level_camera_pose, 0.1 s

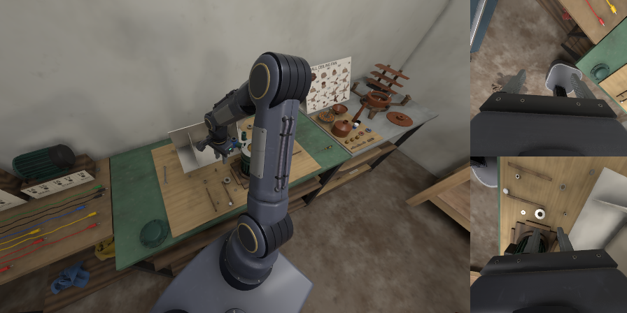R -61 617 475, 1 100 0, -75 1 67, 34. L -611 469 -44, 1 100 0, 48 -1 88, 92. Base. Head -46 52. Camera 793, 0 78 62, 100 0 0
R485654369501600500425501567034 L347617239501600500548499588092 B500500500 E500500

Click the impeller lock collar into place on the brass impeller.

R476664366500600500422500563034
